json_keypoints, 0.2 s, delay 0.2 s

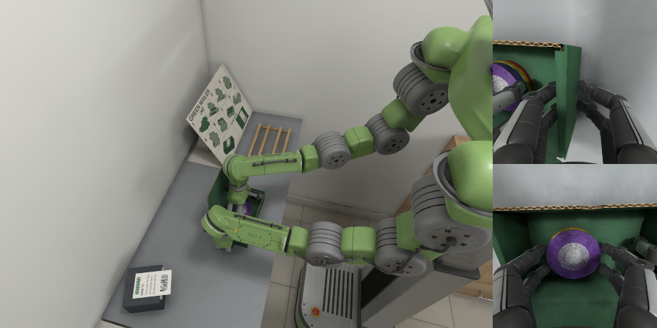R 553 -4 41, 0 0 -100, 7 100 0, 84, tips 19 -52 147, 18 48 147, -18 47 147, -18 -51 146. L 559 122 17, 0 -24 -97, 4 97 -24, 5, tips 18 10 146, 18 -11 146, -18 -11 147, -18 8 145. Base. Camera 366 562 1016, 17 -62 -77, -97 -26 -1
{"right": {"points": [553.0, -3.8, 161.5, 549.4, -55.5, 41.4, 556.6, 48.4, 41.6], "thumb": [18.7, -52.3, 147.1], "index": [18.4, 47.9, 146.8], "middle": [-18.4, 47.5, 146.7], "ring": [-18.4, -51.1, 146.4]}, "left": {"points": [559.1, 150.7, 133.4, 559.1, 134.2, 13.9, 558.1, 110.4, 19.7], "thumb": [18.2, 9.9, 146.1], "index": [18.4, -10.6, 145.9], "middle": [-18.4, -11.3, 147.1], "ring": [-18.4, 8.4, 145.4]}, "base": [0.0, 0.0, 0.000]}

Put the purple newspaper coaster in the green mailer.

{"right": {"points": [549.0, -12.8, 215.1, 545.5, -67.5, 95.0, 552.5, 42.2, 95.1], "thumb": [18.7, -52.9, 146.1], "index": [18.4, 52.9, 146.7], "middle": [-18.4, 52.8, 146.7], "ring": [-18.4, -52.7, 146.4]}, "left": {"points": [559.2, 150.8, 132.6, 558.9, 132.0, 13.7, 558.1, 112.6, 18.4], "thumb": [18.2, -0.5, 141.7], "index": [18.4, 6.9, 137.4], "middle": [-18.4, 9.8, 138.0], "ring": [-18.4, -13.4, 133.5]}, "base": [0.1, 0.0, 0.000]}
